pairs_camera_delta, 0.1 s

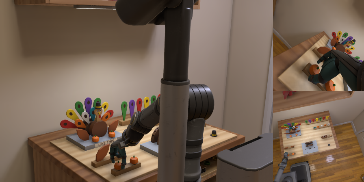R -68 265 1173, -4 97 26, -65 -22 72, 28, tips 13 11 105, 13 67 105, 5 37 62. Base. Camera 1464, 2 -97 -23

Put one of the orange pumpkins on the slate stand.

position x=+0 y=+8 z=+2 rotation rx=+0.0 ry=+0.0 rz=+0.1 grip=-1 thumb thumb_x=+0 thumb_y=+1 thumb_z=+0 index index_x=+0 index_y=-1 index_z=+0 middle middle_x=+0 middle_y=+0 middle_z=+0 | base forward=+0 left=+0 turn_left=+0.0
